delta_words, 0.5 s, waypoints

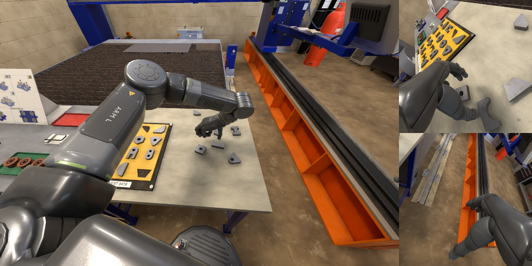R 486 330 87, 0 100 0, 34 0 94, 96, tips 15 -12 123, 21 106 124, 4 106 125, -13 107 122, -28 104 102. L 41 462 419, -1 100 0, 97 1 -25, 74, tips 15 -2 125, 24 -91 125, 7 -91 125, -10 -41 66, -21 -39 60. Base. Head 20 45. Camera 1391, -1 73 68, 100 1 0

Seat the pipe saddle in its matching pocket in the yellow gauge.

R left 1 tipaway 0t500500500 L right 45 down 20 near 9 cw 2 tipright 1 open 1t501500500i500500500r500500500l499500500 B500500500
